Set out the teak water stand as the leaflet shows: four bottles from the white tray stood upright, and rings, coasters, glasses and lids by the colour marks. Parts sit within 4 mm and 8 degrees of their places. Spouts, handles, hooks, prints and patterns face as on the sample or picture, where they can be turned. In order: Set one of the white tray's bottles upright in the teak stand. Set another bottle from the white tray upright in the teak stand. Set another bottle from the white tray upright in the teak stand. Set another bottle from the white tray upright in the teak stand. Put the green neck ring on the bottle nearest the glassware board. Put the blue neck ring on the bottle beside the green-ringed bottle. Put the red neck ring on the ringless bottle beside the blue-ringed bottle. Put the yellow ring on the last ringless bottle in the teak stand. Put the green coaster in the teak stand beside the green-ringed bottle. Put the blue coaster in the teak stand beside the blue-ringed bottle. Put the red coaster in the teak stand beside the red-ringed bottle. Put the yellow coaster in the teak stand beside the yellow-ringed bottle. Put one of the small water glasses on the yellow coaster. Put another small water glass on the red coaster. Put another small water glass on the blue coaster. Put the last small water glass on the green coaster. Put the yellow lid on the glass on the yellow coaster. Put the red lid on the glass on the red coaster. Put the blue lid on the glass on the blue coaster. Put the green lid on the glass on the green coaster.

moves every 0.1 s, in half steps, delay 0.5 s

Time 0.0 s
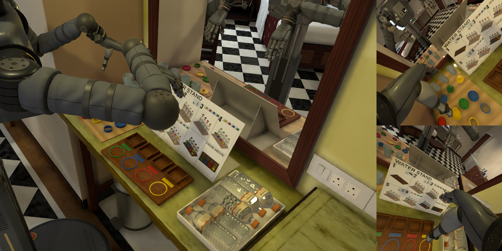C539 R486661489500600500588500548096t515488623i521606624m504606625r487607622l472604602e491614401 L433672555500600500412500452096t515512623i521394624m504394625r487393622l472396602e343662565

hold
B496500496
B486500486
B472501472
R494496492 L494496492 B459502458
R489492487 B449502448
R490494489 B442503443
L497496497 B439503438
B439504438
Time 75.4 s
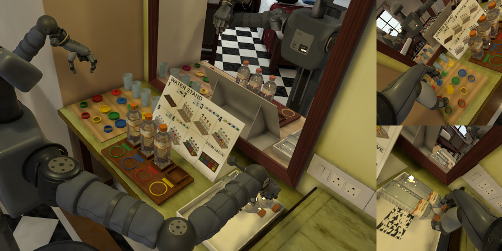C539 R578722429499600500571501570024t515520624i515574626m506543574r490540566l479539560e506670354 L398675549500600500406500465052t515487624i524420625m506419625r490460566l478461560e320684540

hold
R500502500
R500512502
R500526502
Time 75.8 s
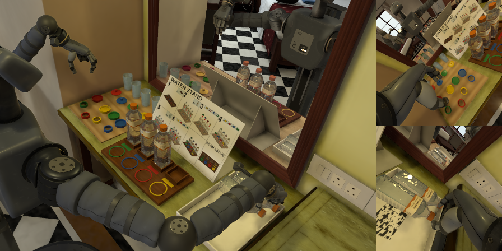C539 R582723426500600500572500570024t515520624i515574626m506543574r490540566l479539560e506671356 L398675549500600500406500465052t515487624i524420625m506419625r490460566l478461560e320684540

R500540502
R500546502
R500540502
R500528500t500504500i500495500
R500516500t500510500i500494500
R500508500t500507500i500494500
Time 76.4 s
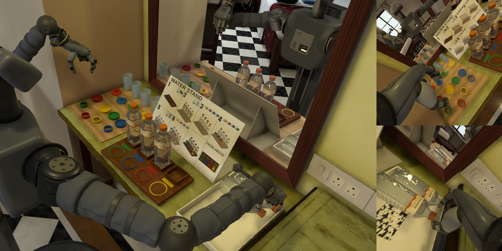C539 R582726427500600500572500570024t515520624i515574626m506543574r490540566l479539560e506672356 L398675549500600500406500465052t515487624i524420625m506419625r490460566l478461560e320684540

Ri500494500
Rt500499500i500498500
Rt500506498i501492498m500500499r500500499l500500499
Rt501514496i502487496m500500497r500500497l501500497
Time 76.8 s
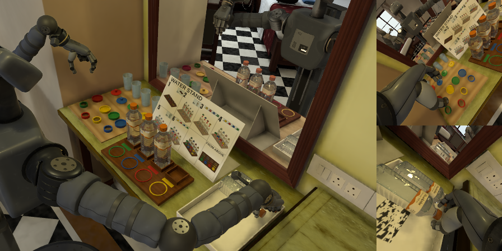C539 R582734427500600500572500570023t515520624i515573626m506543574r490540566l479539560e506675357 L398675549500600500406500465052t515487624i524420625m506419625r490460566l478461560e320684540

R500498500t501519494i502483494
R500490500t501518495m500500497r500500497
R500476500i502483495m500500497r500500497l501500498
R500454500m500500497l500500498
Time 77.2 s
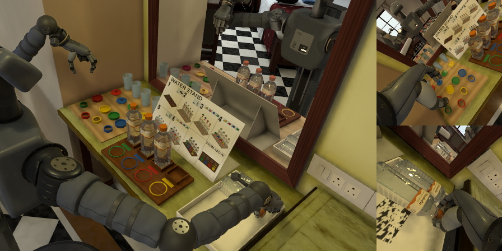C539 R582735427500600500572500570014t515526625i515567626m506543574r490540566l479539560e506675357 L398675549500600500406500465052t515487624i524420625m506419625r490460566l478461560e320684540

R500434500t502518495m500500497r500500497l500500498
R500418500m500500497r500500497l500500498
R500410500
R497408503m500500497r500501498l500501498
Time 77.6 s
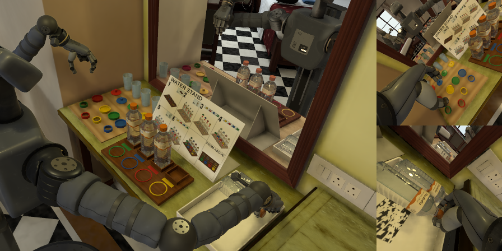C539 R582735427500600500572500570012t515528624i515566625m506543571r490540563l479539557e506675357 L398675549500600500406500465052t515487624i524420625m506419625r490460566l478461560e320684540

R489410510e503472503
R470424530e505472505
R454440546m500501498r499501499l500501498
R443454558
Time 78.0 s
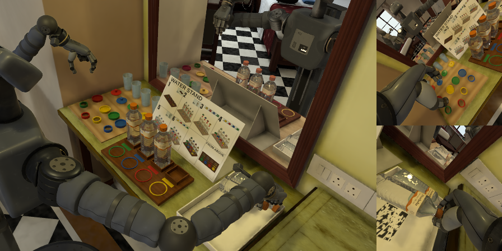C539 R582723427500600500572500570012t516528624i515566625m507544567r491540560l479539554e506672356 L398675549500600500406500465052t515487624i524420625m506419625r490460566l478461560e320684540

R440464561
R439476565t501517495r500501499
R439486565
R442494560
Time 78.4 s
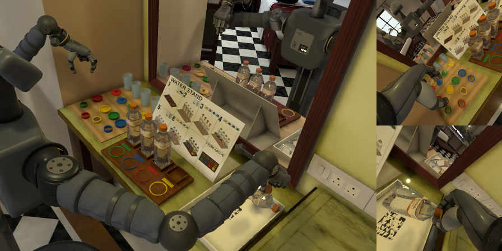C539 R579704430500600500572500570011t516528624i515566625m507544565r491541558l479540553e507666356 L398675549500600500406500465052t515487624i524420625m506419625r490460566l478461560e320684540

R451502550
R465504535
R478504521
R492504508
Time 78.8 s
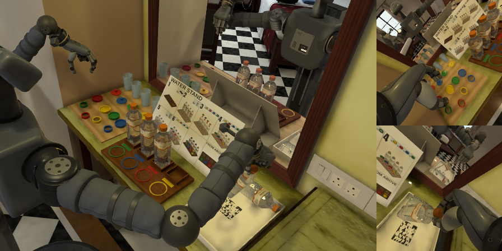C539 R566696443501600500572500570012t515528624i515566625m507545563r490541557l478541551e508665359 L398675549500600500406500465052t515487624i524420625m506419625r490460566l478461560e320684540

hold
hold
Rt502512497i502488497r500501499l500501500
R500504500t501509498i501491498
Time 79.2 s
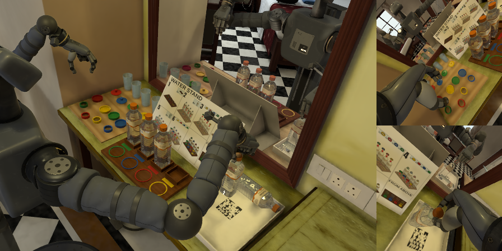C539 R556695454501600500572500570012t515528624i515566625m507545563r490542556l478541551e509665364 L398675549500600500406500465052t515487624i524420625m506419625r490460566l478461560e320684540

Rt501506498i501493498
Rt500505499i500495499r500500501
Rt500504499i500496499m500500502r500500502l501499502
Rt500501500i500499500m500499504r500499503l501498503
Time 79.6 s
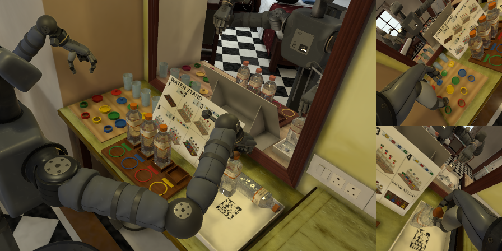C539 R555696455500600500572500570012t515528624i515566625m507545563r490542556l478541551e509665364 L398675549500600500406500465052t515487624i524420625m506419625r490460566l478461560e320684540

Rt500503500i500498500m500499506r500499504l501498504
Rt501509498i501492498
Rt501515496i502485496m500500501r500500501l500500501
Rt502518494i503482494m500501498r500501498l500501498
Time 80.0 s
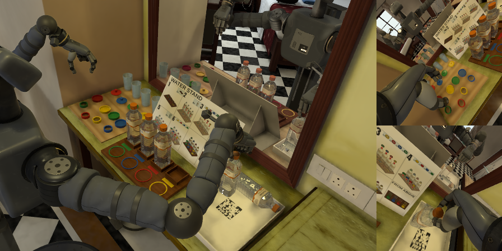C539 R554696455500600500572500570013t515527624i515566625m507545563r490543556l478542551e509665364 L398675549500600500406500465052t515487624i524420625m506419625r490460566l478461560e320684540

Rm500500497
R502496500t501518495i503482494m500500497r500501497
R500490500m500500497l500501498
R500478500r499501498
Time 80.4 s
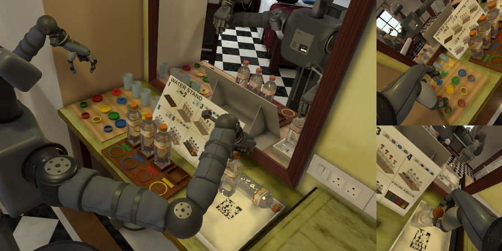C539 R554696455500600500572500570013t515527624i515567626m507543568r490542560l479540555e509665364 L398675549500600500406500465052t515487624i524420625m506419625r490460566l478461560e320684540

R500464500
R498450500m500501499e502482509
R498446500e501478506
R496456499
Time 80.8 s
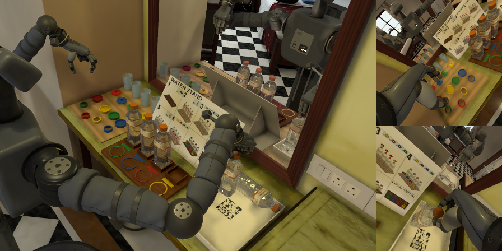C539 R555696455500600500572500570011t516528624i515565625m507544566r490542558l478541553e509665364 L398675549500600500406500465052t515487624i524420625m506419625r490460566l478461560e320684540

R492472498
R486484497500498500500
R479494493
R465496491500498500500
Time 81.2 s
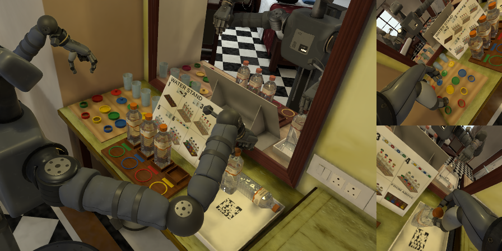C539 R555690455500600500572500570012t515528624i515565625m507544564r490543556l478542551e510663365 L398675549500600500406500465052t515487624i524420625m506419625r490460566l478461560e320684540

R452496492
R437496497
R426498500500498502500
R417496511
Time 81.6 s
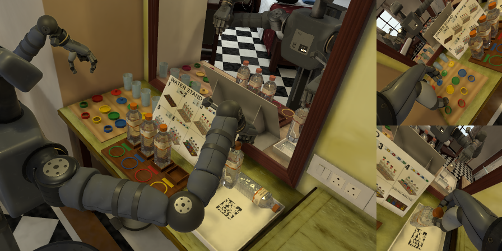C539 R553684454500600500571500570012t515528624i515565625m507545563r490543556l478542551e510661366 L398675549500600500406500465052t515487624i524420625m506419625r490460566l478461560e320684540

R411496517
R409496527
R412496532e508488527
R422496534500498500500
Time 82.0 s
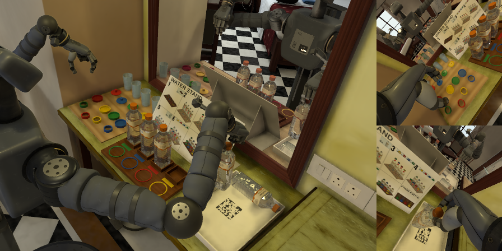C539 R544684453500600500571500571012t515528624i515565625m507545563r490543556l478542551e508661361 L398675549500600500406500465052t515487624i524420625m506419625r490460566l478461560e320684540

R430496534
R443498531
R455498526
R469496519
